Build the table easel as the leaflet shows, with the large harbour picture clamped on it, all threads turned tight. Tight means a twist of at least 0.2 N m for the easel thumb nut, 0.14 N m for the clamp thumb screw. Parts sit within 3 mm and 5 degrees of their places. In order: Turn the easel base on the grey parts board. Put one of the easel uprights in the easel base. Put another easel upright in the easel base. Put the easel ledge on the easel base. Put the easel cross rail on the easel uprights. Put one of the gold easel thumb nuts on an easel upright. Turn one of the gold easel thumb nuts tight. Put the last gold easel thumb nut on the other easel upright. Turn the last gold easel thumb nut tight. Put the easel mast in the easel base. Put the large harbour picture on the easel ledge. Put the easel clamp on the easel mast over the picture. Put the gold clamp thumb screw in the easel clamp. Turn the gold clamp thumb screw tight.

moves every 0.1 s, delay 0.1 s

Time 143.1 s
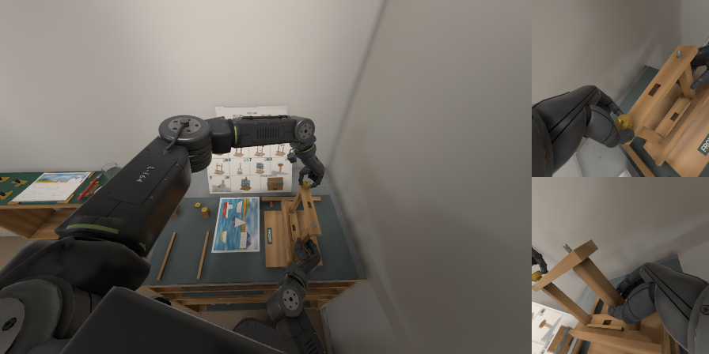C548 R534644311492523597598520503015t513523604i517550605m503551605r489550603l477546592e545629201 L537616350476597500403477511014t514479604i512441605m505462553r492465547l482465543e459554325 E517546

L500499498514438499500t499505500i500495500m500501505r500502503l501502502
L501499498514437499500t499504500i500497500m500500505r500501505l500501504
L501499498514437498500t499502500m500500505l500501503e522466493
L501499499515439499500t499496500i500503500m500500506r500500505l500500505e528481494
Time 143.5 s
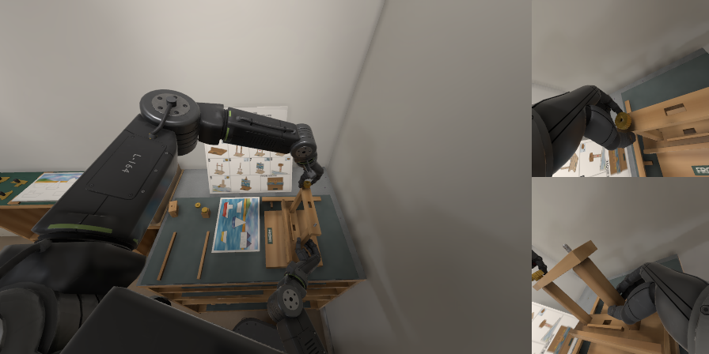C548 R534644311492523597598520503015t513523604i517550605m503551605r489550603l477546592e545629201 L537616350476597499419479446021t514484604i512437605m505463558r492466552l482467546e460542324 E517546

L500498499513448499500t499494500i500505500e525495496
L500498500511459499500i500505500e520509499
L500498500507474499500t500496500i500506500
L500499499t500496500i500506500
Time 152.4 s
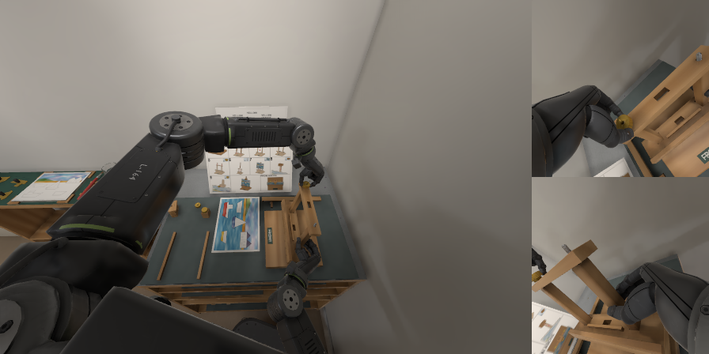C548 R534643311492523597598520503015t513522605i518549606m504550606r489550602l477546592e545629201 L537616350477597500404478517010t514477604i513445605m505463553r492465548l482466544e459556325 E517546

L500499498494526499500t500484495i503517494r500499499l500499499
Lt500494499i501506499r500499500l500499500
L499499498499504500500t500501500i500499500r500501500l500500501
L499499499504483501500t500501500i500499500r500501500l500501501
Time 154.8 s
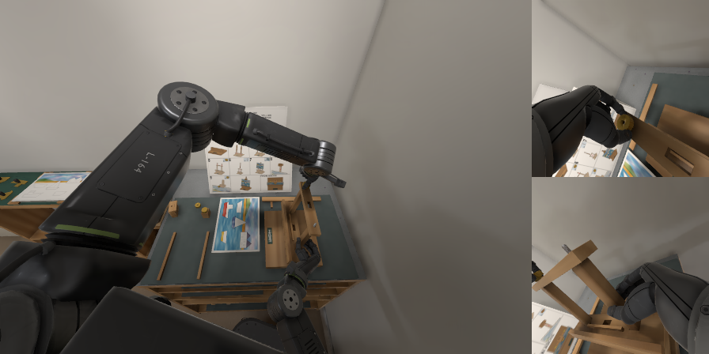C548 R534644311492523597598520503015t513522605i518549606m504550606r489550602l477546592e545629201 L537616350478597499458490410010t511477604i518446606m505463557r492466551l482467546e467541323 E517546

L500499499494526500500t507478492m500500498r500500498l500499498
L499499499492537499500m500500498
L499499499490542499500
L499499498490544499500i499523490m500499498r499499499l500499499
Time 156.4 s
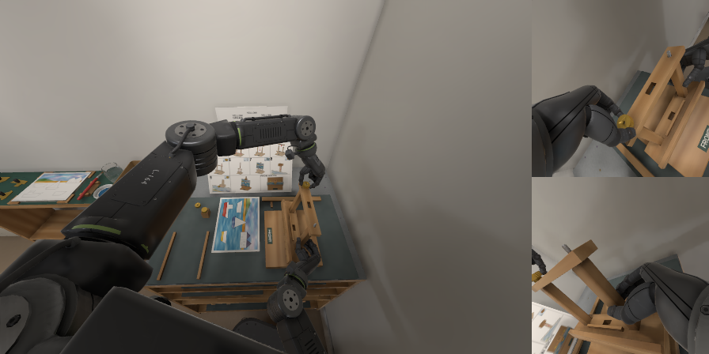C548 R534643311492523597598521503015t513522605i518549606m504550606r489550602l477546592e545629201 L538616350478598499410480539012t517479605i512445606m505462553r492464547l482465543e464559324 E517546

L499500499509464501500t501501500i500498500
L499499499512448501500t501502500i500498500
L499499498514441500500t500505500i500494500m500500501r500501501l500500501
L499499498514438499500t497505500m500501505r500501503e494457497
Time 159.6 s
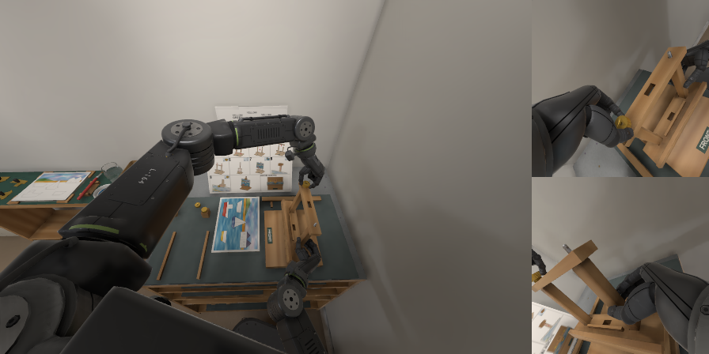C548 R534643311492523597598521503015t512523605i517550605m503550606r489550602l477546592e545629201 L537616349478598499410480538011t514477604i513445605m506462553r492464547l482465543e463559324 E517546

L500499499504483500500t500501500i500499500e490492502
L500499499508464501500t500501500i500499500
L500499499512448500500t500502500i500498500
L499499499514441500500t500505500i500495500m500500501r500500501l501500501e481462500
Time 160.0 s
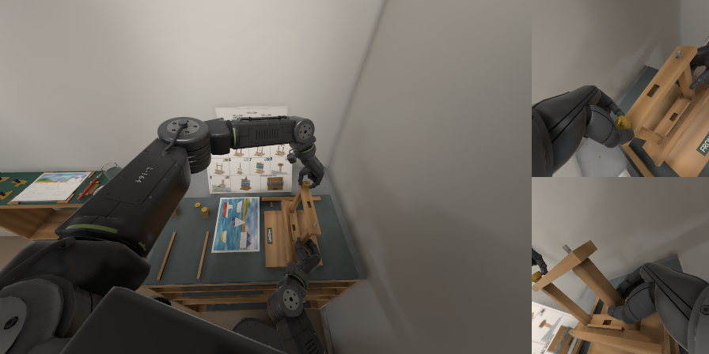C548 R534644311492523597598520503015t512523605i517550605m503550606r489550602l477546592e545629201 L537617350476597500403477510014t514479604i513442606m506462553r492465548l481466543e458555325 E517546

L499499499514438499500t499505500i500494499m500501505r500501503l500500501
L500499499514437499500m500502506l501501504
L501499499514437499500t499502500i500499500m500501506r500500505l500501504
L501498499515438499500t499496500i500503500m500500506r500500505l501501505
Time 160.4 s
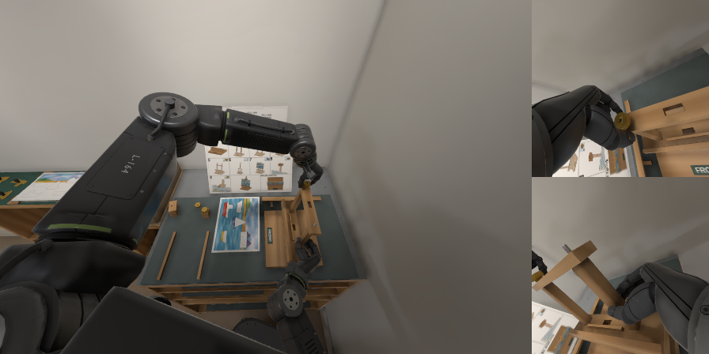C548 R534643311492523597598520503015t512523605i517550605m503550606r489550602l477546592e545629201 L537616350476597499419479446020t513483604i513436605m506464559r492466551l482467547e458543325 E517546

L501498500513448499500t499495500i500504500r500500504
L500498500511460499500t500495500i500505500l500500502
L500498499507475499500t500496500i500505500
Lt500496500
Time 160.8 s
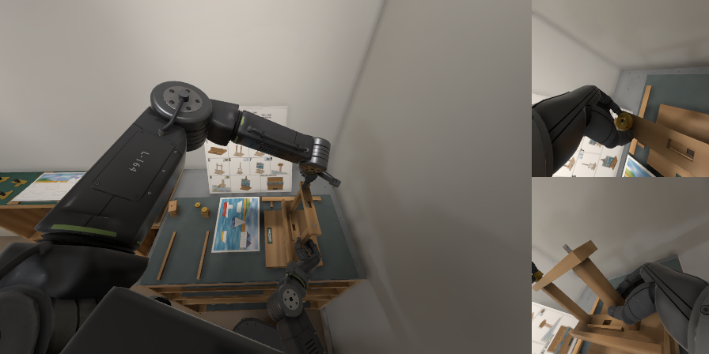C548 R534643311492523597598521503015t512523605i517550605m503550606r489550602l477546592e545629201 L537616350478598499455489411012t513478604i513442605m506464563r492466555l482467550e465541323 E517546

Lt500496500i500505500
Lt500497499
Lt501489497i502512497m500500498r500500498l500500498
Lt502481494i503520493m500500497l501500498
L500500499500502500500t503479493i504522492r500500497e501496499
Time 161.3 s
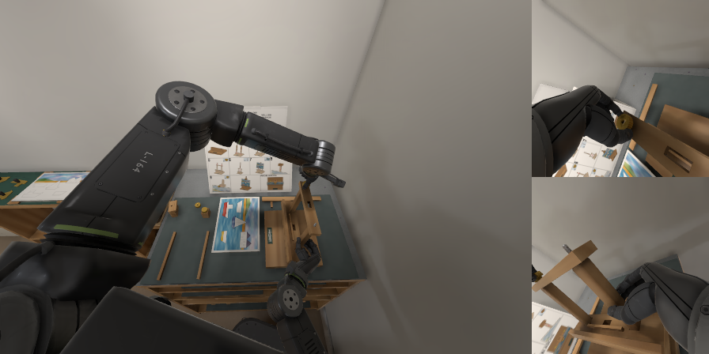C548 R534643311492523597598521503015t512523605i517550605m503550606r489550602l477546592e545629201 L537616350478598500458490410010t512476604i513444605m506464561r492466554l482467549e466541323 E517546

L500500499497513500500t503477492i504522492m500500497l501500498
L499499499494526500500m500500497r500500498
L499499499492537500500r500500498l500500498
Rt503523492i500488495r500496498 L498499499490542500500m500500497r500500498l500500498
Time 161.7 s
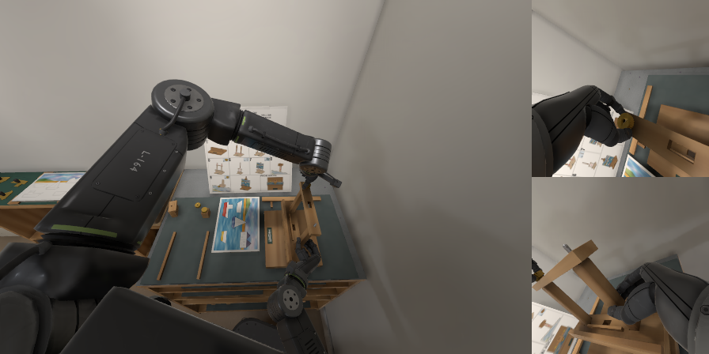C548 R534643311492523597598521503015t513523605i517550605m503550606r489550602l477546592e545629201 L537616350478597499440486421008t511475604i518444606m506464557r492467551l483467547e463541324 E517546

L499500499490544499500
L499499499490544499500t506479492i498523491m500500497r500500498l500500498
L500499499490544499500
L499499499490544499500
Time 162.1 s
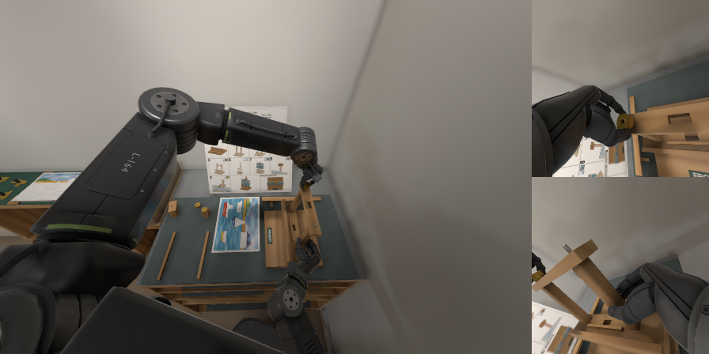C548 R534643311492523597598520503015t513523605i517550605m503550606r489550602l477546592e545629201 L537616350477597499412479458009t512476604i513444605m506464554r492467549l482467544e457545325 E517546

L499500499490545499500t506478492i503522492m500499499r500499499l500499499e500527502
L499500499490545499500
L500500498490545499500t501479492m500499499
L500500497490543499500
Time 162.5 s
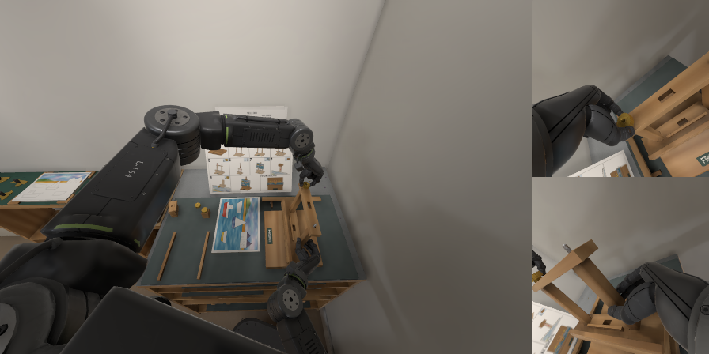C548 R534644311492523597598520503015t513523605i517550605m503550606r489550602l477546592e545629201 L537617350477597499403477511010t516475604i514444605m506462553r492466548l482466544e458554325 E517546

L500500497492536499500t500479492r499499499l500499499
L500500497494526499500t500484495i502517495r500499499
Lt500494499i500506499l501500500
L499499498499504500500t501500500i500499500r500501501l500501501
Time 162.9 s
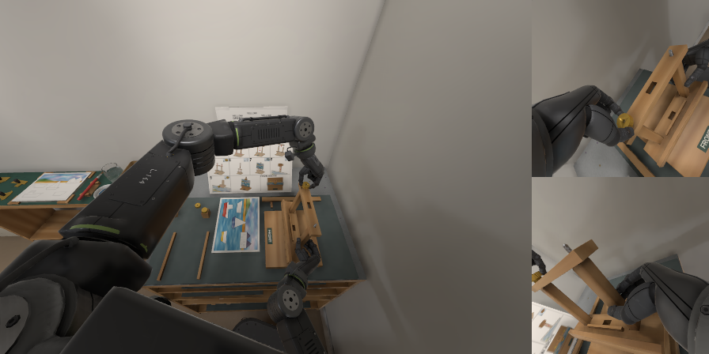C548 R534644311492523597598521503015t513523605i517550605m503550606r489550602l477546592e545629201 L537617350478598499410480538010t515476604i513443606m506462553r492465547l482465543e463559324 E517546

L499499498504484501500t501501500i500499500r500501501e490490502
L499500498509464501500t502501500i501498500
L499499499513448501500t501502500i500498500
L499499498514440500500t500507500i500495500m500500502r500500501l500500501e482460500
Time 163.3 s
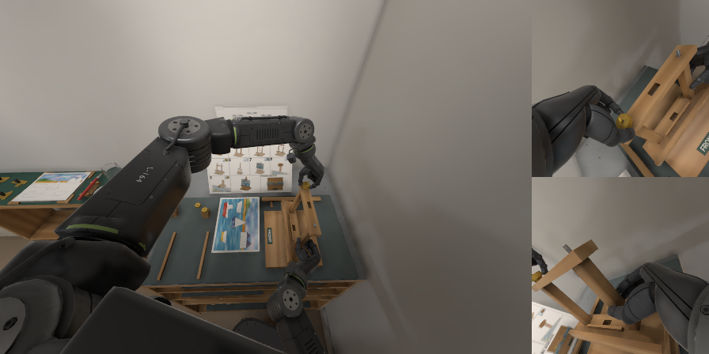C548 R534644311492523597598520503015t513523605i517550605m503550606r489550602l477546592e545629201 L537617350476597500403476511014t516478605i514441606m506462553r492466548l482466544e459554325 E517546

L500498498514438499500t498506500m500501505r500500503l501501502
L501499498514437498500t497504500i499496500m500502506r500501503l501501504
L501499498515437498500i499499500m500501506r500500505
L501499498515439499500t498496500i499504500m499500505r500500505l500500504
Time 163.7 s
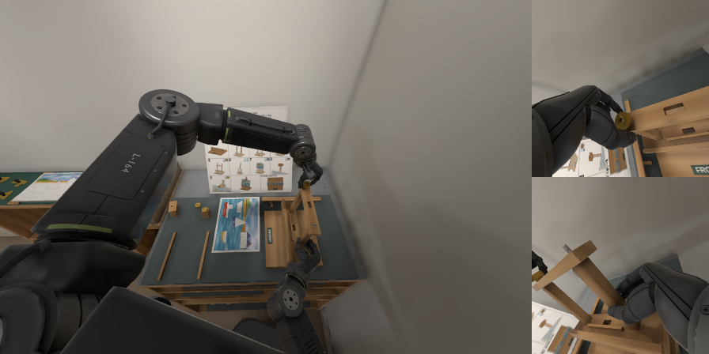C548 R534644311492523597598520503015t513523605i517550605m503550606r489550602l477546592e545629201 L537617350477597499419480446021t514484605i513436606m506464559r492467552l482467547e459542324 E517546

L501498499513448499500t499494500i500506500e525496496
L501498500510460499500i500507500e519509499
L500498500507475500500t500495500i500507500
L500499499504486500500t500495500i500508500
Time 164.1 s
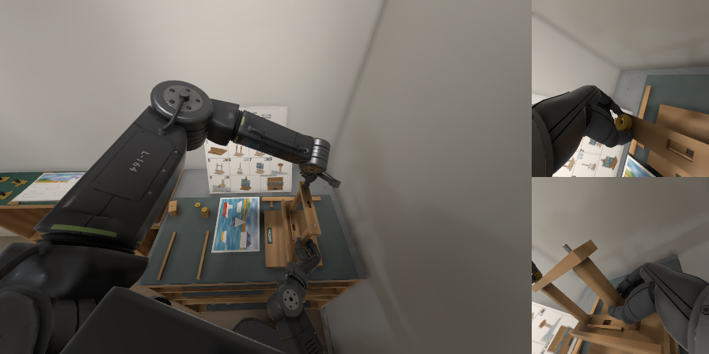C548 R534644312492523597598521503015t513523605i517550605m503550606r489550602l477546592e545629201 L537617350478598499453489412013t513478605i513442606m505464562r492466556l482467550e465542324 E517546

L499499499t500499499i500504499
Lt501491497i502511496m500500499r500500499l500500499
Lt502482494i503519493m500500497r500500497l500500498
Lt503476492i504522492l501500498
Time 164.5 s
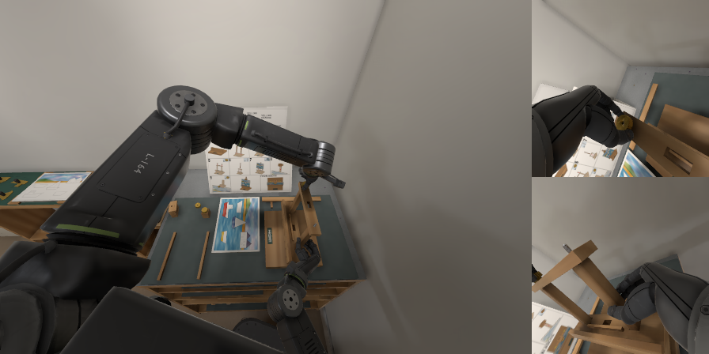C548 R534644311492523597598520503015t513523605i517550605m503550606r489550602l477546592e545629201 L537617350478598500458490410010t513477604i513445605m505464560r492466554l482467549e466543323 E517546

L500499499499503500500i503521492m500500497l501500498
L500499498497514500500m501500497r500500498l501500498
L499499498494526500500t502478492i501522491r500500498
L499499499492536500500i503522492m500500497r500500498l500500498
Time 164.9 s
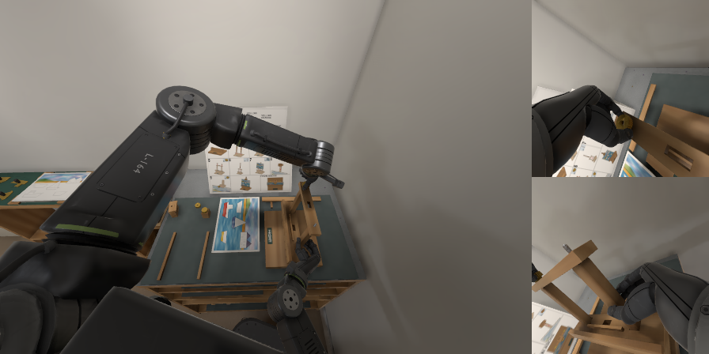C548 R534644311492523597598521503015t513523605i517550605m503550606r489550602l477546592e545629201 L537617350478597499449488415010t513477604i513445605m506464557r492466552l483467547e464543324 E517546

L499499499490542499500
Rt502523492i500488496m500494497r501497499 L499499499490544499500m500500497r500500498l500500498
L499499499490545499500
L499499499490545499500
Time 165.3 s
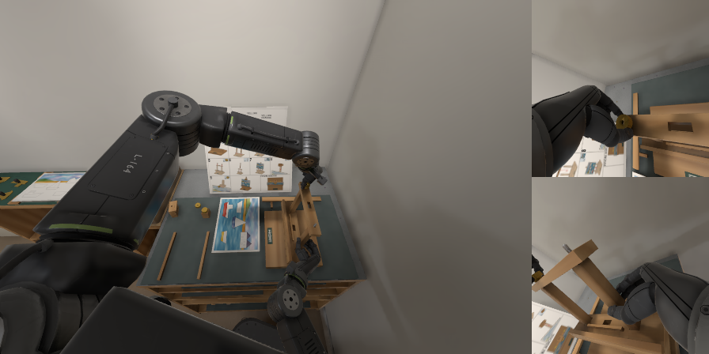C548 R534644311492523597598520503015t513523605i518550605m503550605r489551602l477546592e545629201 L537617350477597499417480448009t513476604i512444605m506464554r492467550l482467545e457546325 E517546

L500499499490544499500m500499499r499499498l500499499
L500499499490544499500
L500499499490544499500e508523500
L500499498490545499500
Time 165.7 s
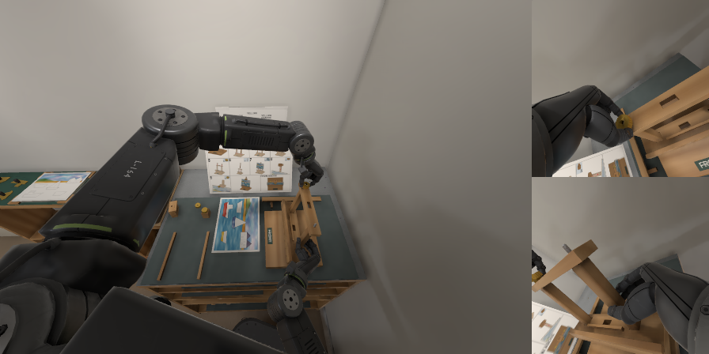C548 R534644311492523597598521503015t513523605i518550606m503550605r490551602l477546592e545629201 L537617350477597499403477499010t513476604i512444605m506463553r491466548l482466544e456553325 E517546

L500499498490544499500
L500499498492536499500
L500499498494526499500t501484495i503517494r500499499
Lt500494499i501506499r500499500
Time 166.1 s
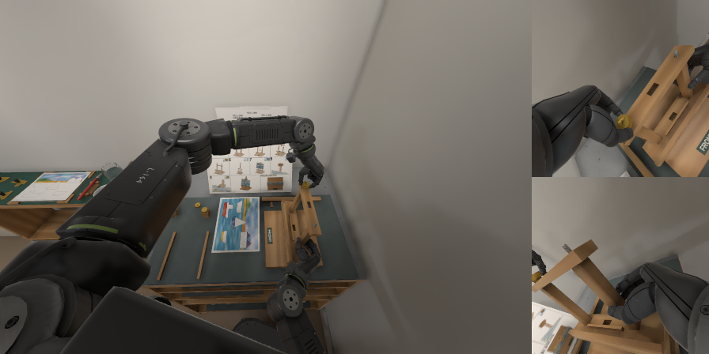C548 R534643311492523597598521503015t513523605i518550606m503550605r490551602l477546592e545629201 L537616350478598499408479534010t513476604i512444605m506463553r491465548l482466544e462559325 E517546

L499499499499503500500t500501500i500499500r500501500
L499499499504483500500t500501500i500499500r500501500
L499500499509464501500t500501500i500498500e476481503
L499499499512448501500t500502500i500498500
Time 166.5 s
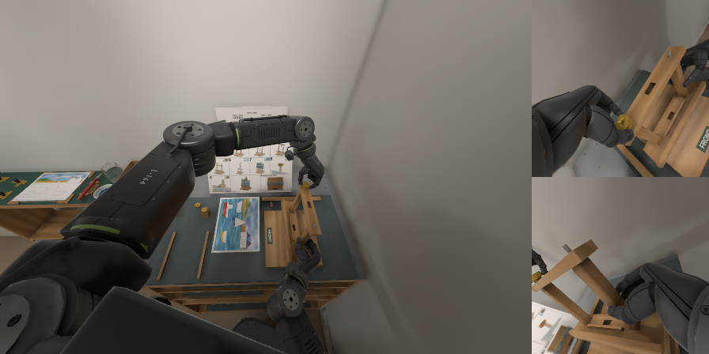C548 R534643311492523597598521503015t513523605i518550606m503550605r490551602l477546592e545629201 L537617350477597499406478525013t513478605i512442606m506463553r492466548l482466543e460558325 E517546

L499499498514441500500t500506500i500495500m500500501r500500501l500500501
L500499498514438499500i500495500m500501505r500500503l500501503
L501499498514438498500m500502506r500501503e506462496
L501498498515437498500i501500500m500501506r500500505l500501505
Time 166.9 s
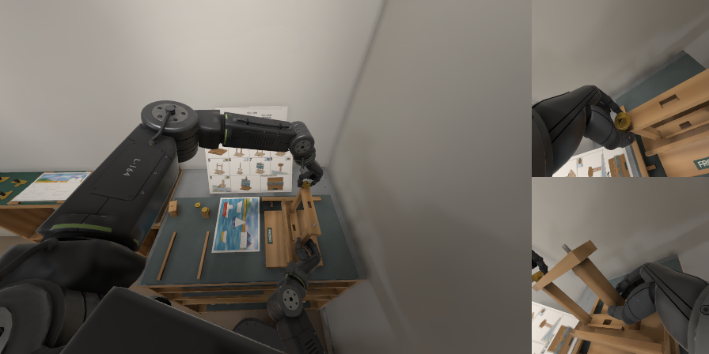C548 R534644311492523597598520503015t513523605i518550606m503550605r490551602l477546592e545629201 L537617350476597499411478461021t513484605i512436606m506464557r492466550l482467546e457546325 E517546

L501498499515439499500t500496500i501505500m500499505r500500505
L501498499513447499500t499494500i500507500
L501498499510460499500i500507500
L500498499507475500500t500495500i500507500
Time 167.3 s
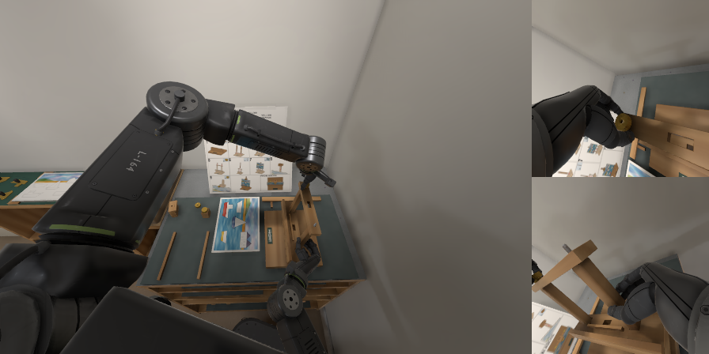C548 R534643312492523597598521503015t513523605i518550606m503550605r490551602l477546592e545629201 L537616350478598499448487416014t512479605i513441606m506463562r492466555l482467549e464541324 E517546

L500499499504487500500t500496500i500502499
Lt501497499i501507498
Lt502488497i502515496m500500499r500500499l501500499
Lt502481494i503522493m500500497r500500497l501500498
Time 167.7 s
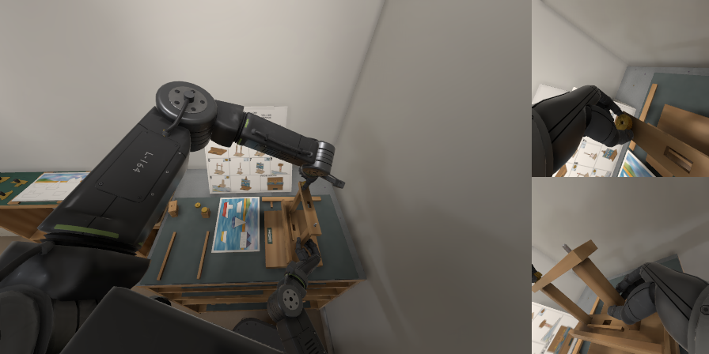C548 R534643311492523597598521503015t513523605i518550606m503550605r490551602l477546592e545629201 L537616350478598500458490410012t512478605i513444605m506463562r492466555l482467549e467541323 E517546

Lt501484495i502517495
L500499499499502500500t500489497i501510497m500500497l501500498
L499499499497513500500m500500497r500500498l501500498
L499499499494526500500t501489497r500500498e483501503
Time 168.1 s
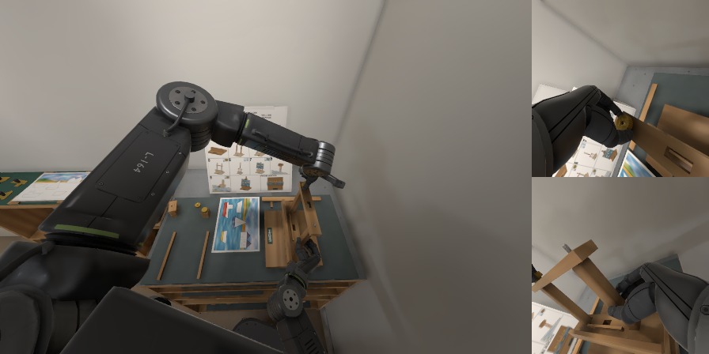C548 R534643311492523597598521503015t513523605i518550606m503550605r490551602l477546592e545629201 L537616350478598500455490411012t512478604i512444605m506463558r492467552l483467547e466541323 E517546

L499499498492537500500m500500497r500500498l500500498
L499499499490542500500i502512497r500500498l500500498
L499499499490544499500t500487497i503515496m500500498r500500498
Rt503523492 L500499499490544499500t500485496i503517495m500500498r500499498l500499499
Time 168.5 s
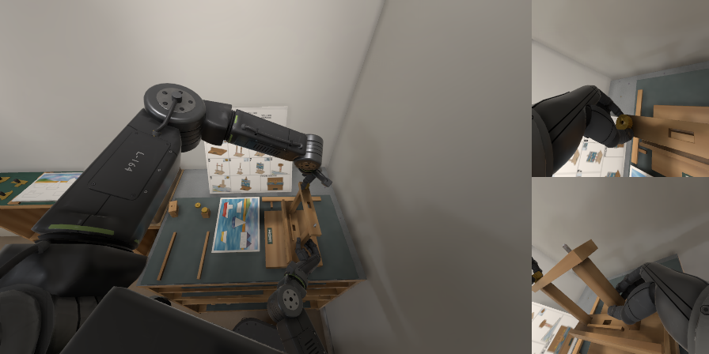C548 R534644311492523597598521503015t513523605i518550606m503550605r490551602l477546592e545629201 L537617350477597499420481443011t514477604i513444606m506463555r492467549l482467544e459543324 E517546

L500499499490544499500t500483495i503519494l500499499
L500499499490544499500t500481493i503521492m500499498
L499499499490545499500t500478492i504523491r500499499l500499499
L499499499490545499500
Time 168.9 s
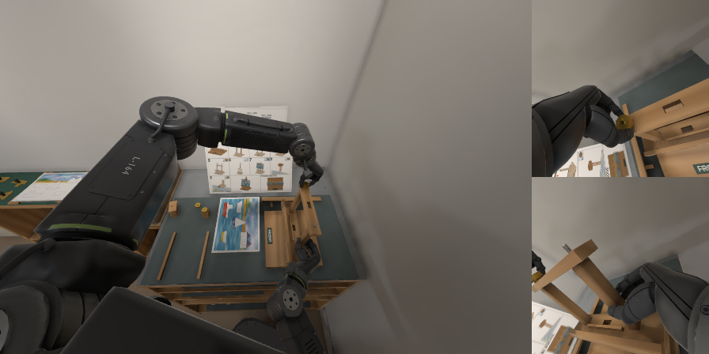C548 R534644311492523597598521503015t513523605i518550606m503550605r490551602l477546592e545629201 L537617350477597499405477481011t513477604i515445606m506462553r492466548l482466544e456550325 E517546

L499499498490545499500e516524500
L500499498490543499500t505480493r499499499
L500498498492536498500t510480493i493520491l500499500
L500499498494526498500t509486496
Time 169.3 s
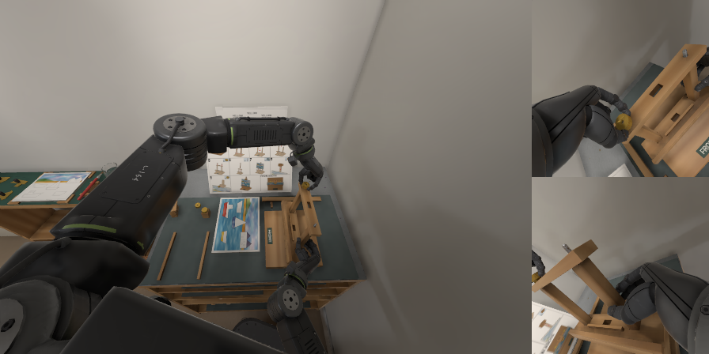C548 R534644311492523597598521503015t513523605i518550606m503550605r490551602l477546592e545629201 L537617350477597499406478527006t507474603i526449605m506462552r491465547l482465543e461557325 E517546

L500498498497515499500t503495499i494508497r501500500l500501500
L500499498499504500500t500501500i498497501l500501500
L500499498504483501500t500501500i499496501
L500499499509463501500t501501500e477481503
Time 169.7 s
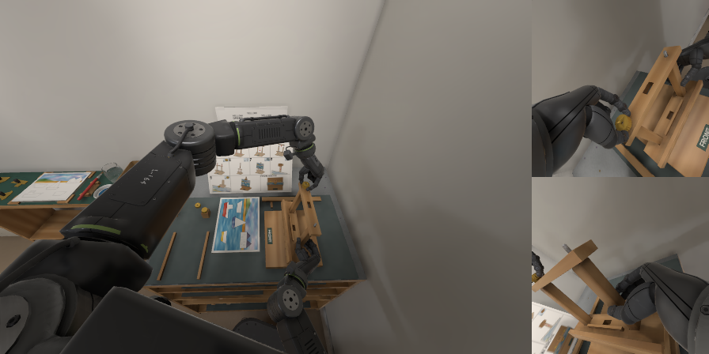C548 R534644311492523597598521503015t513523605i518550606m503550605r490551602l477546592e545629201 L537617350478598499409480536009t506476603i525447606m506462552r492465547l482466543e463558325 E517546

L499499499512448501500t501502500i501498500
L499499498514441500500t502507500i498493500m500501503r500501502l500500501
L500499498514438499500t503507501i496492501m500501504r499501504l500500502e496457497
L500499498514437499500i495494501m500501504l500500502
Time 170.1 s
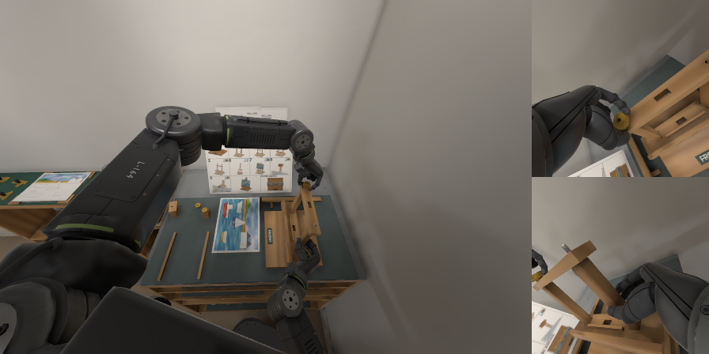C548 R534644311492523597598520503015t513523605i518550606m503551605r490551602l477546592e545629201 L537617350476597500406477477017t508481603i524440606m506463555r492466549l481466544e457549325 E517546

L501498498514437498500i497498500r500500502
L501498498514439499500t503496500i494499499m499501506r500501505l501501505
L501498499513448499500t503494501i491503499e525499497
L500498500511459499500t503495500i493502499e519509499
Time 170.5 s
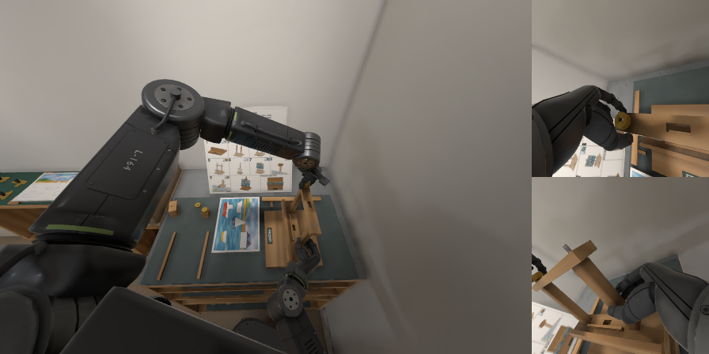C548 R534644312492523597598521503015t513523605i518550606m503550605r490551602l477546592e545629201 L537617350477597498439485422016t511480604i516438606m505464561r492467554l482467549e463540323 E517546

L500499500507474500500t501496500i496504499
Lt500495500i499505500
Lt500496500
Lt500501500i500501500
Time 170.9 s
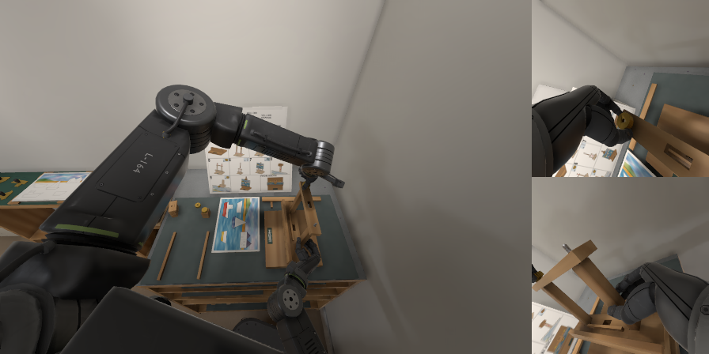C548 R534644311492523597598521503015t513523605i518550606m503550605r490551602l477546592e545629201 L537617350478598499458490410010t512476605i512441606m505464562r492467555l482467550e466542323 E517546

Lt501494498i501507498r500499499
Lt502487496i502514496m500500498r500500498l500500498
L499499498500502500500t502480493i503519494m500500497r500500497
L500499499497513500500
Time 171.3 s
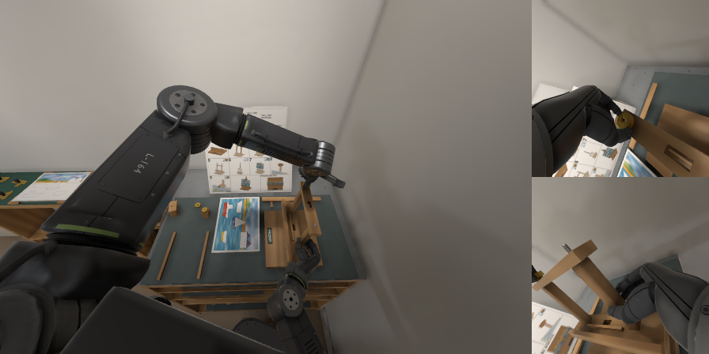C548 R534644311492523597598521503015t513523605i518550606m503550605r490551602l477546592e545629201 L537617350478597499458490410008t513475604i513443605m505464560r492466554l482467548e466542323 E517546

L500499499494526499500t502480493i503520493m500500497r500500498l501500498
L499499499492537499500r500500498
L499499499491542499500m500500497r500500498l501500498
L499499499490544499500i504521493r500500498l500500498
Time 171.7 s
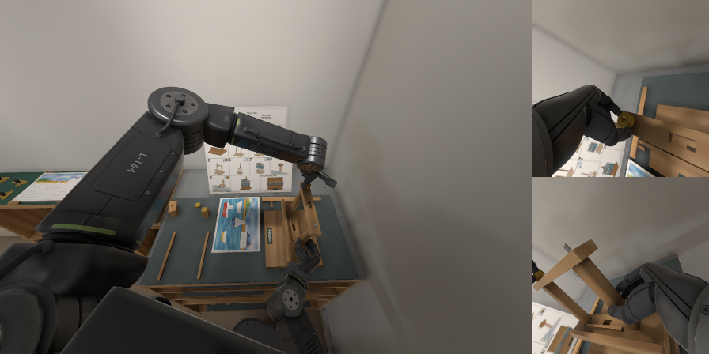C548 R534644311492523597598521503015t513523605i518550606m503550605r490551602l477546592e545629201 L537617350477597499432484429007t513474604i512443605m505464557r492467551l483467546e460544324 E517546

L500499499490544499500m500500497r500500498
L500499499490545499500r500500498l500500498
L500499498490545499500i502522492r500499498l500499498
L500499498490545499500t504481493m500499499
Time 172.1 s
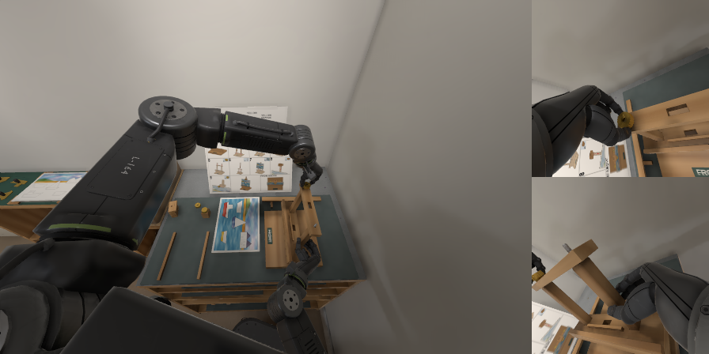C548 R534644311492523597598521503015t513523605i518550606m503550605r490551602l477546592e545629201 L537617350477597500407478469007t511473604i514443605m505464554r492467549l482466544e455549325 E517546

L500499498489545499500
Rt503523492i498487495r500497499 L500500498489545499500e519523499
L501500498490543499500m500499499r499499499l500499500
L500499497492535499500
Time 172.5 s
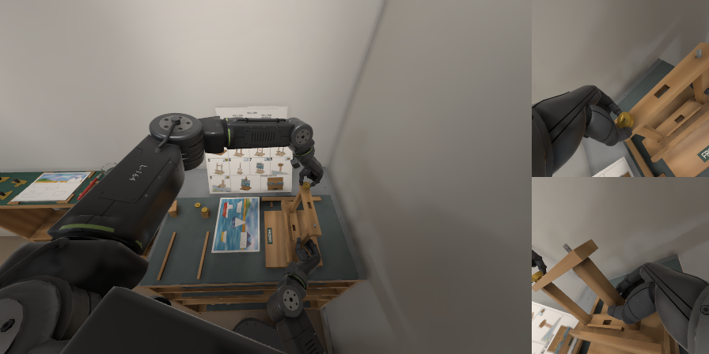C548 R534644311492523597598520503015t513523605i517550606m503550605r489551602l477546592e545629201 L537617350478597500405478523008t513474604i513443605m505463553r492465548l482465543e459557325 E517546

L500499497494526499500t502485495i502516495r500499500
Lt501495499i501506499r501500500
L499499497499504500500t500501500i500499500m500501501r501501501l500501500
L500499497504484501500t500501500i500498500
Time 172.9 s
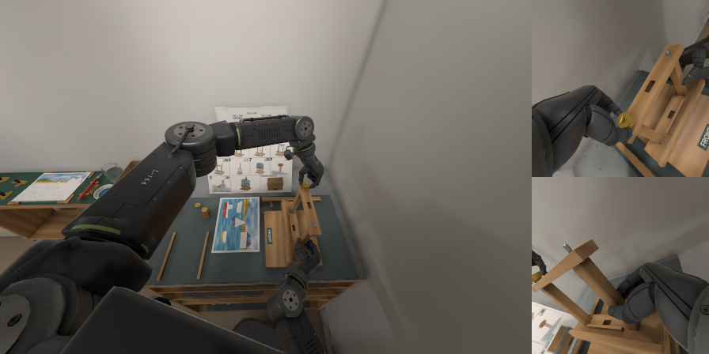C548 R534644311492523597598520503015t513523605i516550606m503550605r489551602l477546592e545629201 L537617350479598499410481539010t512476604i512442605m505462553r492465548l482465543e464559324 E517546

L499500498509463501500t500501500i500498500
L499499498512448501500t501501500i501498500e474472503
L499499498514440500500t501507500i501495500m500500501r500500501l501500501
L500498497514438499500i500495500m500500505r499500503l501501503
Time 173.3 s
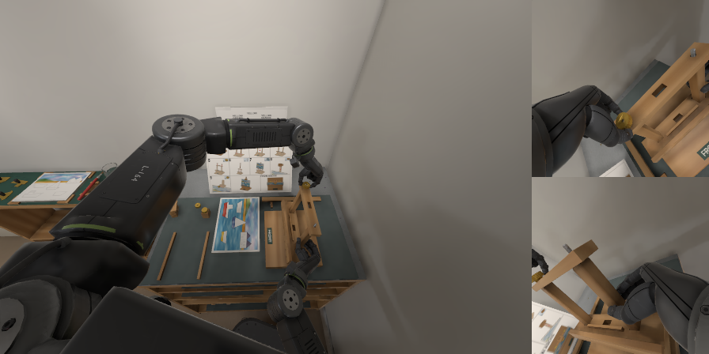C548 R534644311492523597598520503015t513523604i516550606m503551605r489551602l477546592e545629201 L537617350476597500403476494015t513478604i513438605m505463554r492466548l482466543e457553325 E517546

L501499497514437499500r499501503
L501499497514437499500i500499500m500500505r499500505l500501505e520470495
L502499498515439499500t500496500i500503500m500500505r500500505l500501505
L502498499513448499500t500495500i500505500
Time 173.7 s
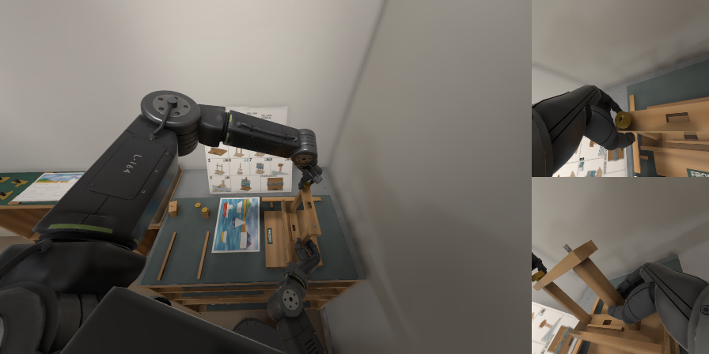C548 R534644312492523597598520503015t513523605i516550606m503551605r489551602l477546592e545629201 L537617350477597498429482432020t513483604i513436605m505464560r491466554l482467549e460543324 E517546

L501498500511460499500t500495500i500505500
L500498499507475499500t500496500i500505500
L499499499504487500500t500496500i500505500
L499499499t500496500i500505500
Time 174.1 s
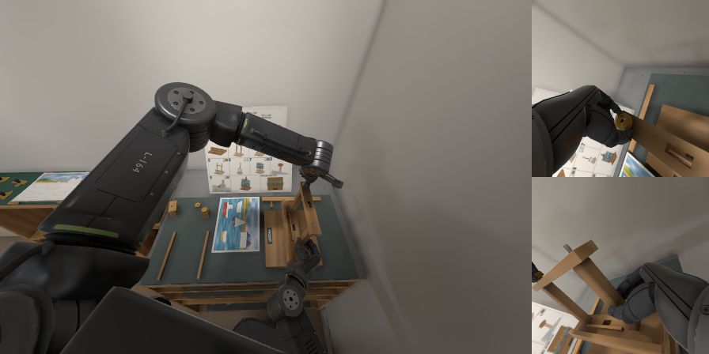C548 R534644312492523597598520503015t513523605i516550606m503551605r489551602l477546592e545629201 L537617350478598499456490411012t513477605i513441606m505464562r492466556l482468550e466541323 E517546

Lt500500499i500502500
L500499499t501492498i501510498m500500499r500500499l500499499
Lt502484494i503518494m500500497r500500497l500500498
L500499499500502500500t502478492i503522492l501500498
L500499498497513500500m500500497l501500498
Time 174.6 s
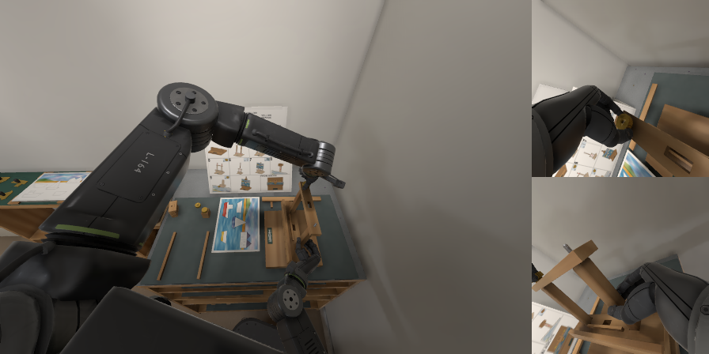C548 R534644311492523597598520503015t513523605i516550606m503551605r489551602l477546592e545629201 L537617350478598500458490410010t513476604i513443605m505464560r492466554l482467549e467541323 E517546

L499499498494526500500m500500497r500500498l501500498e484501503
L499499499491536500500r500500498l500500498
L499499499490542499500m500500497r500500498l500500498
L499499500490544499500
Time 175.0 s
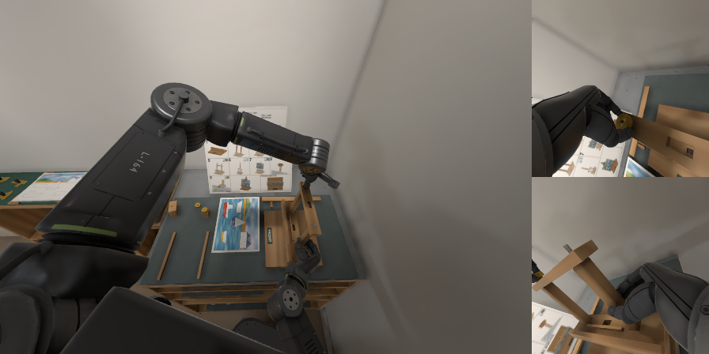C548 R534644311492523597598520503015t513523605i516550606m503551605r489551602l477546592e545629201 L537617350477597499436484425009t514475604i512443605m505463557r492466552l483467547e461542324 E517546

L499499499490545499500m500500498r500500498l500500498
L499499500490544499500m500500498r500500498
L500499499490544499500
Rt502522493r500497499 L500499499490544498500
